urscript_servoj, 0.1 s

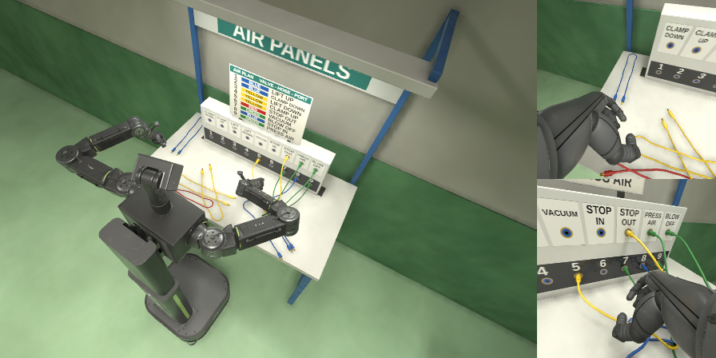R joints 88 41 -110 119 27 -72 146, 541 -93 950, 34 45 -82, 80 -60 0, 14, tips 14 21 91, 14 58 92, 5 37 62, -8 34 55, -18 33 50. L joints 105 103 -96 128 86 -71 87, 393 368 1056, 10 -61 -79, -64 -64 42, 13, tips 14 -21 90, 14 -57 91, 5 -37 62, -8 -33 55, -18 -32 50. Torso joints 739. Base. Camera -225 -521 2212, 53 24 -81, 54 -84 10
servoj([1.5440, 0.7073, -1.9158, 2.0741, 0.4706, -1.2501, 2.5527]) # right
rq_move(211) # right
set_thumb([0.014, 0.021, 0.091]) # right
set_index([0.014, 0.058, 0.092]) # right
set_middle([0.005, 0.037, 0.062]) # right
set_ring([-0.008, 0.034, 0.055]) # right
set_little([-0.018, 0.033, 0.050]) # right
servoj([1.8390, 1.8022, -1.6837, 2.2381, 1.5011, -1.2420, 1.5155]) # left
rq_move(213) # left
set_thumb([0.014, -0.021, 0.090]) # left
set_index([0.014, -0.057, 0.091]) # left
set_middle([0.005, -0.037, 0.062]) # left
set_ring([-0.008, -0.033, 0.055]) # left
set_little([-0.018, -0.032, 0.050]) # left
set_torso([0.739])
set_base([0.000, 0.000, 0.0000])

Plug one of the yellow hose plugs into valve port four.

servoj([1.5442, 0.7069, -1.9153, 2.0738, 0.4714, -1.2509, 2.5525]) # right
rq_move(210) # right
set_thumb([0.014, 0.020, 0.091]) # right
set_middle([0.005, 0.036, 0.062]) # right
set_index([0.014, -0.058, 0.091]) # left
set_middle([0.005, -0.036, 0.062]) # left
set_base([0.001, 0.051, -0.0356])
